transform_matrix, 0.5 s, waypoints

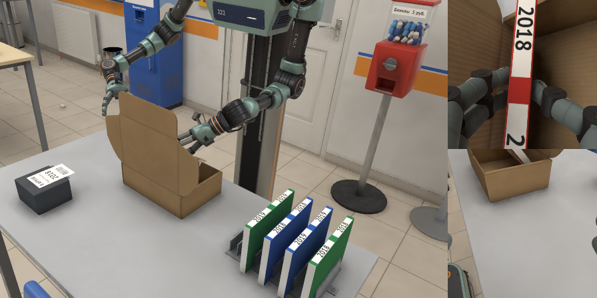R 432 -298 136, 39 83 -38, 91 -41 4, 126, tips 0 -75 146, 12 74 147, -12 74 147. L 530 83 134, 58 -57 -58, -72 -3 -69, 11, tips 0 13 144, 12 -15 146, -12 -15 146. Base. Camera 1245 815 732, -70 -52 -49, -62 78 6
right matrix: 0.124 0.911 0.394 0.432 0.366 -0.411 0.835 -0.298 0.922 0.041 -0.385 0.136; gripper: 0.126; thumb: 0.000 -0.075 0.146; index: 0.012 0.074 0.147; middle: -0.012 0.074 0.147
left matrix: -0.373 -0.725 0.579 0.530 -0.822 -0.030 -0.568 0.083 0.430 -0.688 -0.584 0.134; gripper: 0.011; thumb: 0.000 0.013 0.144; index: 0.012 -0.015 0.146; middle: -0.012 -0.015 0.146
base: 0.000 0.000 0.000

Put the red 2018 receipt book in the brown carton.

right matrix: 0.123 0.911 0.394 0.432 0.367 -0.411 0.835 -0.298 0.922 0.042 -0.385 0.136
left matrix: -0.391 -0.714 0.580 0.529 -0.825 -0.007 -0.565 0.083 0.407 -0.700 -0.587 0.111; gripper: 0.000; thumb: 0.000 -0.015 0.128; index: 0.012 0.011 0.133; middle: -0.012 0.011 0.133
